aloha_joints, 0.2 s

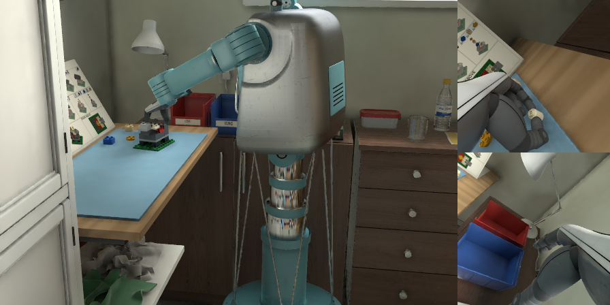R joints -9 59 65 131 81 -108 13, 300 -468 284, 0 0 -100, 100 0 0, 96, tips 15 -12 123, 21 106 124, 4 106 125. L joints 68 4 -86 76 25 -80 84, 538 -27 11, 0 0 -100, -99 -12 0, 5, tips 18 -32 105, 18 -59 107, 6 -44 73. Torso joints 334. Base. Camera -590 1696 557, 41 -86 -29, -90 -43 0
[1.179, 0.062, -1.493, 1.328, 0.432, -1.399, 1.464, 0.05, 0.018, -0.032, 0.105, 0.018, -0.059, 0.107, 0.006, -0.044, 0.073, -0.161, 1.032, 1.140, 2.282, 1.421, -1.893, 0.219, 1.00, 0.015, -0.012, 0.123, 0.021, 0.106, 0.124, 0.004, 0.106, 0.125, 0.334, 0.000, 0.000, 0.000]

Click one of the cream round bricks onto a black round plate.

[1.178, 0.058, -1.492, 1.323, 0.429, -1.403, 1.469, 0.00, 0.018, -0.036, 0.104, 0.019, -0.055, 0.106, 0.006, -0.044, 0.070, -0.161, 1.032, 1.140, 2.281, 1.421, -1.893, 0.219, 1.00, 0.015, -0.012, 0.123, 0.021, 0.106, 0.124, 0.004, 0.106, 0.125, 0.334, 0.000, 0.000, 0.000]
